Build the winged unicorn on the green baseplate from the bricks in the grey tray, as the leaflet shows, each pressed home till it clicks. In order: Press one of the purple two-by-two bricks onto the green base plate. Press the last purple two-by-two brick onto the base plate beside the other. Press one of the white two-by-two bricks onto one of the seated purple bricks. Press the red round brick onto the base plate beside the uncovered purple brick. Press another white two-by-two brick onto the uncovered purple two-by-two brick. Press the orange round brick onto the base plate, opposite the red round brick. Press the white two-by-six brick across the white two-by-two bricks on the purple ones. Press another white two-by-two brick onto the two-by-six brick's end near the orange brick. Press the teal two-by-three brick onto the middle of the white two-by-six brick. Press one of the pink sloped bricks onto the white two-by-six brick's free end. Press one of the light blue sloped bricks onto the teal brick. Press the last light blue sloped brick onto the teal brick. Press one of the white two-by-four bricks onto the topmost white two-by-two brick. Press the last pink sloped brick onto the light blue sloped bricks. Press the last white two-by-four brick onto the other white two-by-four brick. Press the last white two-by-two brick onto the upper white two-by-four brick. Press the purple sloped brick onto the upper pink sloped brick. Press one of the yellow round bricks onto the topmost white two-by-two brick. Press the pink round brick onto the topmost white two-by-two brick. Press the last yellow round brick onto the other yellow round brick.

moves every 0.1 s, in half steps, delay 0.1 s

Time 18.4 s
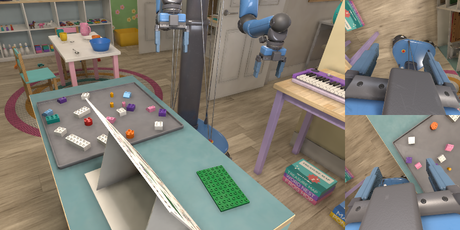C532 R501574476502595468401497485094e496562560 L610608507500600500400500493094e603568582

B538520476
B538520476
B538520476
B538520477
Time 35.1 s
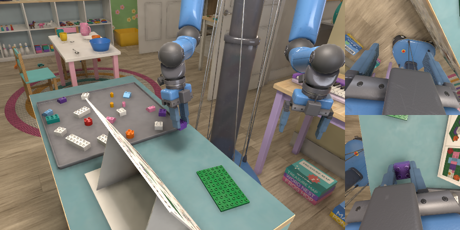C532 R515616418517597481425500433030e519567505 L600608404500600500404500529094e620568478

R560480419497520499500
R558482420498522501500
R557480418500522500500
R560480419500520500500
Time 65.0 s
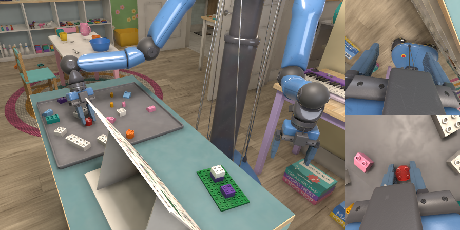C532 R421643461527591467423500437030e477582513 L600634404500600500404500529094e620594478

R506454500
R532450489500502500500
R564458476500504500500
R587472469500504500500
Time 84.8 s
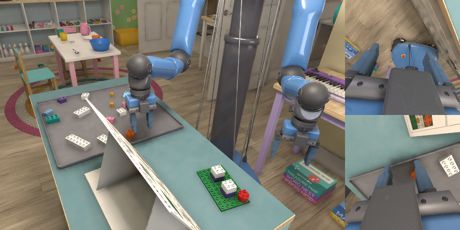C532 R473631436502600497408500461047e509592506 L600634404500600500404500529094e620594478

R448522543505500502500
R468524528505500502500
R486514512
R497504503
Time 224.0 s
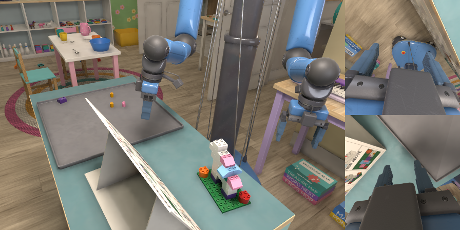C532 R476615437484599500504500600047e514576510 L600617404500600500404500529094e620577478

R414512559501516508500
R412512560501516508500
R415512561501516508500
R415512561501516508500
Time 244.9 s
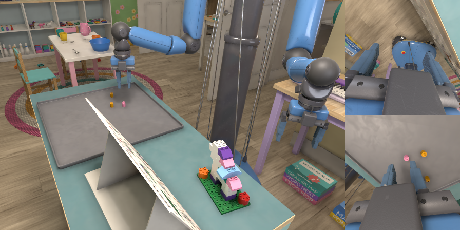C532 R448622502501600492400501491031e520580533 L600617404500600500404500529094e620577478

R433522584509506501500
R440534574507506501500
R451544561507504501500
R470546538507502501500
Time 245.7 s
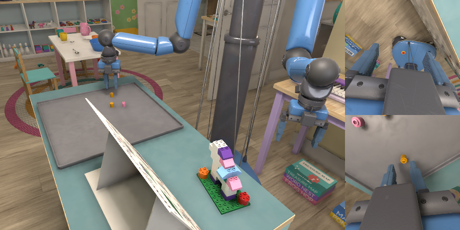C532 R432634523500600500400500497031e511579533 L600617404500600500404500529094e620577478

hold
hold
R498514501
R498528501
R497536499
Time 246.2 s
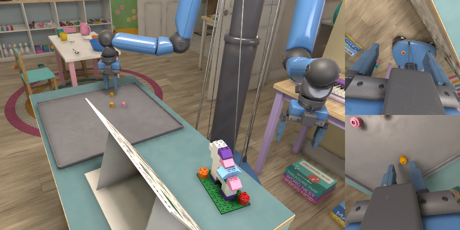C532 R431637523500600501400500497031e511579533 L600617404500600500404500529094e620577478

R497538499
R497532499
R500522500
R500512500
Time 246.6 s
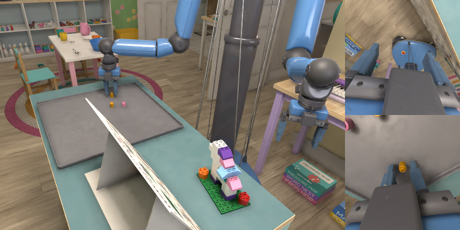C532 R431644523500600501400500497031e510579532 L600617404500600500404500529094e620577478

hold
hold
R500498500500500500469
hold
hold
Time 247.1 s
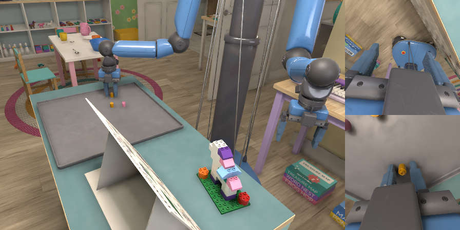C532 R431645523500600501400500497031e510579532 L600617404500600500404500529094e620577478

hold
hold
hold
hold
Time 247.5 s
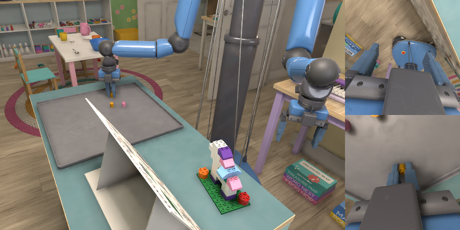C532 R431645523500600501400500497014e510579532 L600617404500600500404500529094e620577478

hold
R502476499
R505452496
R523446476
R542450450
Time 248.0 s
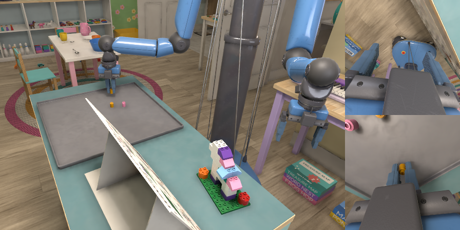C532 R433637521500600501400500497014e512579532 L600617404500600500404500529094e620577478

R559460433
R568472423499498498500
R571478419
R571480419
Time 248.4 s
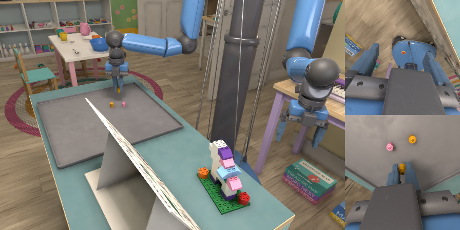C532 R447630504500600501400500496014e521580533 L600617404500600500404500529094e620577478

R570482418
R570482417497498499500
R570482417
R570482417
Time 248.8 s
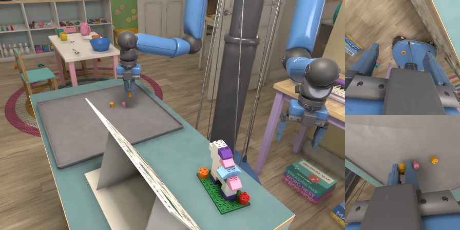C532 R462625486500600501400500495014e525580535 L600617404500600500404500529094e620577478

R570480417500498500500
R570480417
R570480417
R570482417
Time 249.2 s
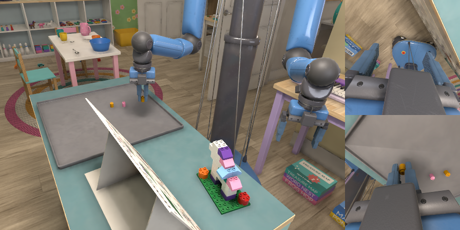C532 R478621468499600501400499494014e523580532 L600617404500600500404500529094e620577478

R570482417499498498500
R568480418497498499500
R569480416496498500500
R569480414491500499500
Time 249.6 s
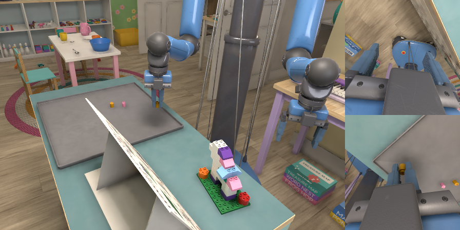C532 R493617450499600500400499493014e520579523 L600617404500600500404500529094e620577478

R569480416491500499500
R571480415
R571480415497498499500
R570480417499498498500
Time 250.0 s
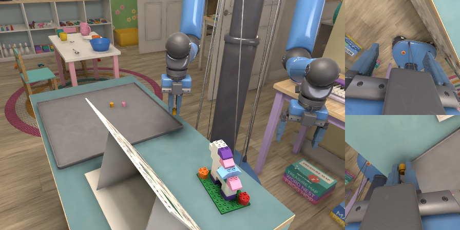C532 R509612432499600496400498492014e521577510 L600617404500600500404500529094e620577479

R571480419504498498500
R569480420507498497500
R569480420506498498500
R569480420
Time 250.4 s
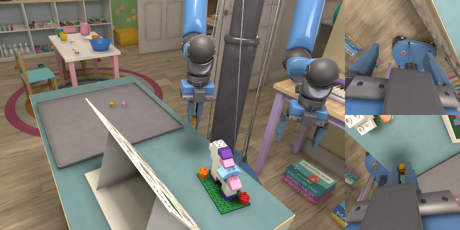C532 R525608414500600500400500491014e524569491 L600617404500600500404500529094e620577479

R568484423500500500500
R562492429
R545504447
R530514466
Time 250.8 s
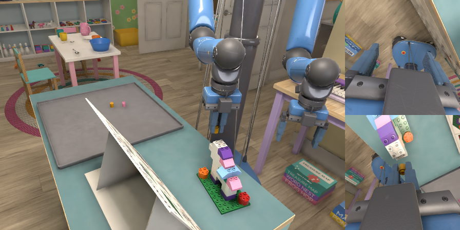C532 R538607399499600501400500491014e530560477 L600617403500600500404500529094e620577479

R513512484
hold
hold
R498498501500498500500
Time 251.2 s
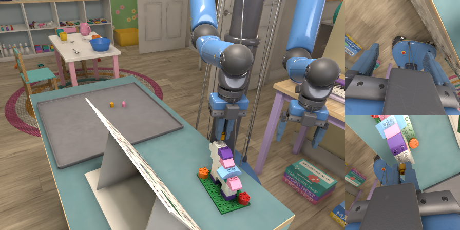C532 R540608396500600500400500491014e531558475 L600617404500600500404500529094e620577478

hold
R500500500500500500500
hold
hold
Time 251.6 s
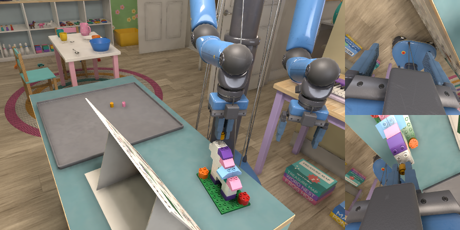C532 R539608396500600500400500490014e531558475 L600617404500600500404500529094e620577478

hold
R502502499
R502506499
R502506499
R500506500
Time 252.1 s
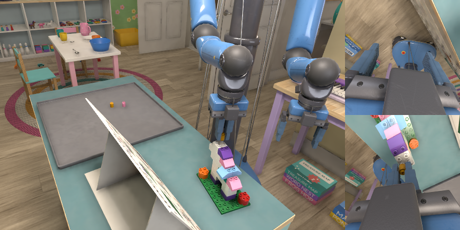C532 R540609396500600500400500490014e531558475 L600617404500600500404500529094e620577478

R500508500
R500508500
hold
hold
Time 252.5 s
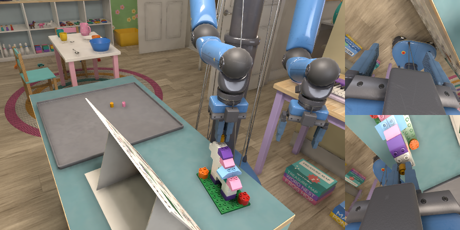C532 R540610396500600500400500490014e531558475 L600617404500600500404500529094e620577478

hold
R500504500
R500506500
R500508500
R500508500
hold
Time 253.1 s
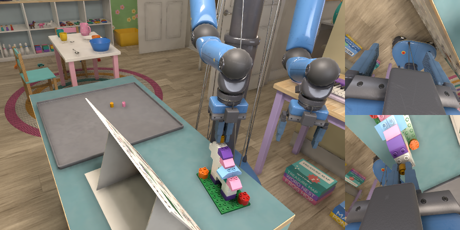C532 R540611396500600500400500490014e531558475 L600617404500600500404500529094e620577478

R500506500
hold
hold
R500504500
R500500500500500500510
R500500500500500500509
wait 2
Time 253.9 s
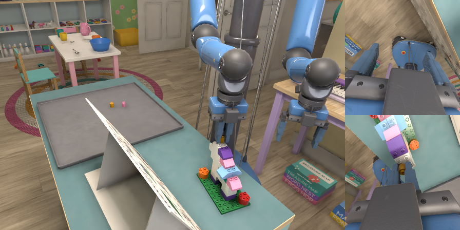C532 R540611396500600500400500490014e531558475 L600617404500600500404500529094e620577478

hold
hold
R500494500
R500474500
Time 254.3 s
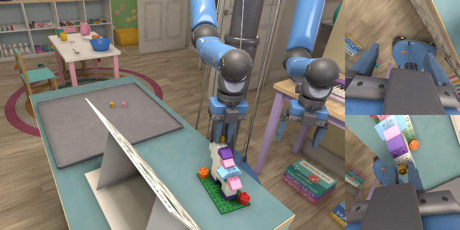C532 R540611396500600500400500490023e531558475 L600617404500600500404500529094e620577478

R497456503
R482450520
R465456542497500499508
R448482562494502500500
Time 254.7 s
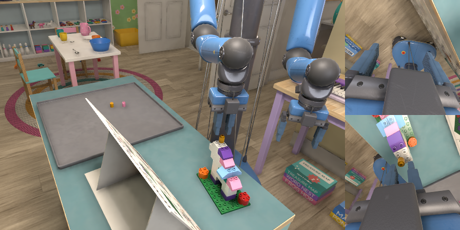C532 R537602399500600500400500490023e529561479 L600617403500600500404500529094e620577478

R433508575492502501500
R429522581
R429526581498502501500
R431528580
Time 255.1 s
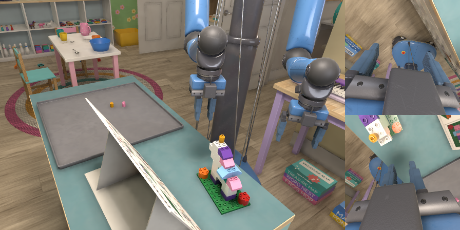C532 R523603415500600495400499491031e523572496 L600617404500600500404500529094e620577478

R431526580
R431526580
R432526582501502502500
R432526582
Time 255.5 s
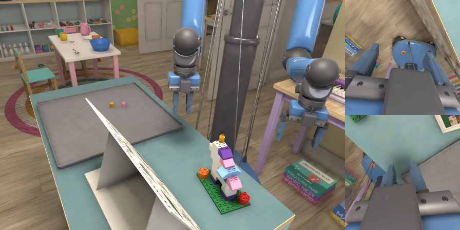C532 R507609433500600494400499492031e520578513 L600617404500600500404500529094e620577478

R431524580503502501500
R431524580
R431526580505502502500
R432526582509502501500
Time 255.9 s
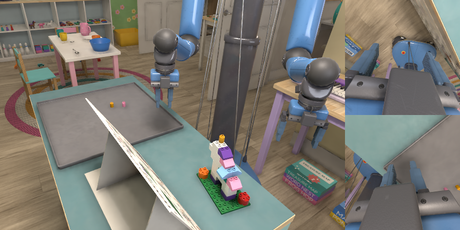C532 R492615451499600495400499494031e521580526 L600617404500600500404500529094e620577478

R432524582508502499500
R431524580
R431526580
R431526580
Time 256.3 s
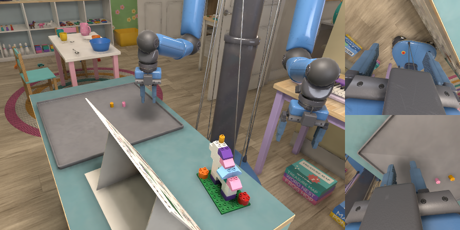C532 R477621469500600499400500495031e523580533 L600617404500600500404500529094e620577478

R431524580503502501500
R430526578
R430528578
R433530575500502500500
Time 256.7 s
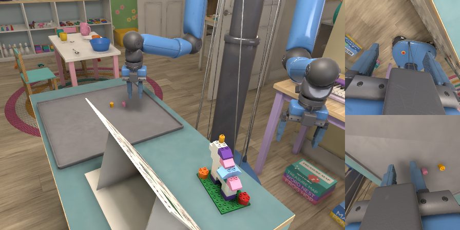C532 R462626487500600500400500496031e524580535 L600617404500600500404500529094e620577479

R440532565
R457532548
R473530528
R486518512
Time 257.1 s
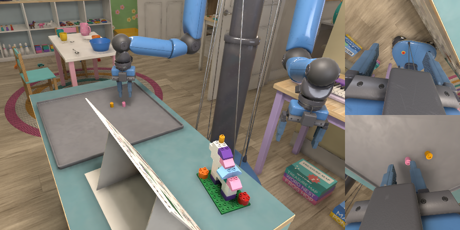C532 R451633500501600499400501496031e522580534 L600617404500600500404500529094e620577478

R495506504
hold
hold
hold
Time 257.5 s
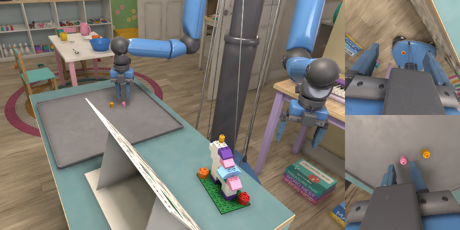C532 R450635501501600500400500496031e522580533 L600617404500600500404500529094e620577478

R497522499
R497542499
R498544501
R498536501
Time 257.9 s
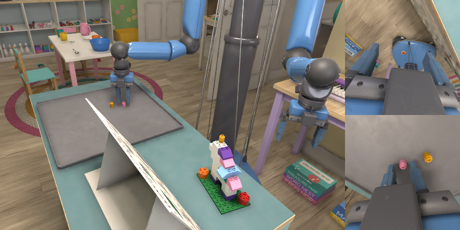C532 R449642501501600500400501496031e522580533 L600617404500600500404500529094e620577478

R498520501
R500506500
hold
R500500500501500502469
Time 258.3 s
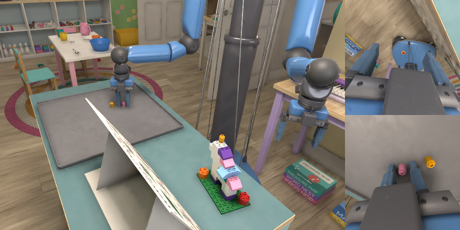C532 R449645501500600500400500496031e522580533 L600617404500600500404500529094e620577478

hold
hold
hold
hold
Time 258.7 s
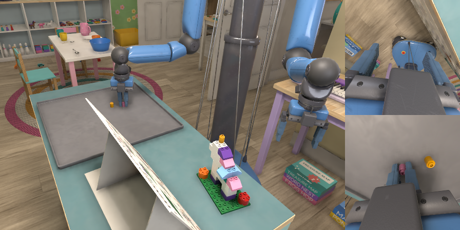C532 R449645501500600500400500496014e522580533 L600617404500600500404500529094e620577478

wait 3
R500476500
R505452496500502500500
R522442474499504498500
R541444451499506498500
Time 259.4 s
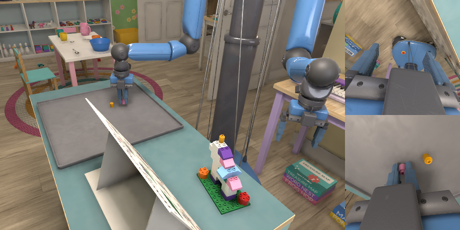C532 R450638500500600500400500498014e523580534 L600617404500600500404500529094e620577478

R555454432500508500500
R563466422500510500500
R566472419499510498500
R566474419499510498500
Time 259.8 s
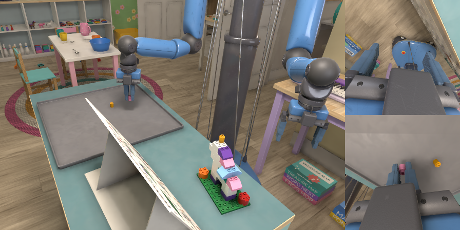C532 R462629484499600500400499504014e524580534 L600617404500600500404500529094e620577478

R566474417499510498500
R566476417499510498500
R567474416499510498500
R567474416499510498500
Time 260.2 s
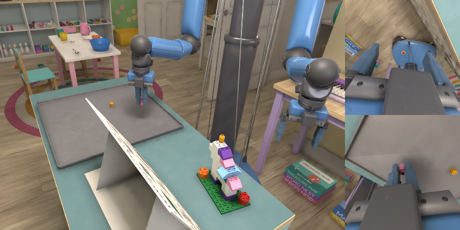C532 R477623466499600501401499511014e521580529 L600617404500600500404500529094e620577478

R565474415497510499500
R566474417497510499500
R567474416499510498500
R567474416499510498500
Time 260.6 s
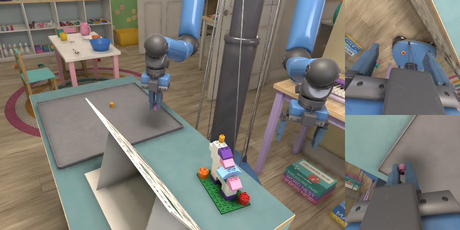C532 R492617448500600500402500519014e519579518 L600617404500600500404500529094e620577478

R565474415496510500500
R565474415492508501500
R567472415496508500500
R566472417499510498500
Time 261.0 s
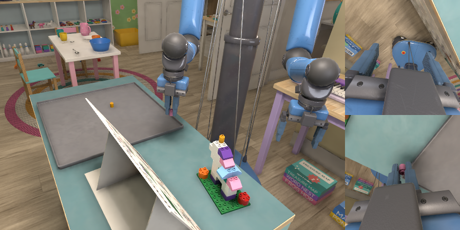C532 R507611429499600497403500526014e520575504 L600617404500600500404500529094e620577478

R566474419504510498500
R566474419506510498500
R566472419502510499500
R565474420500508500500
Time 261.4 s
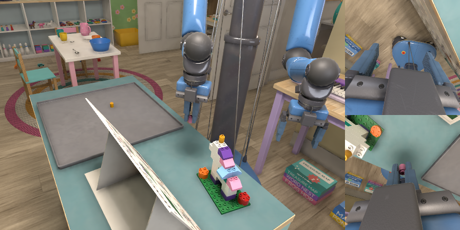C532 R521606410500600500406500534014e524566486 L600617404500600500404500529094e620577479

R563478422499508498500
R558484429497508499500
R543500446498506501500
R527512465500506500500
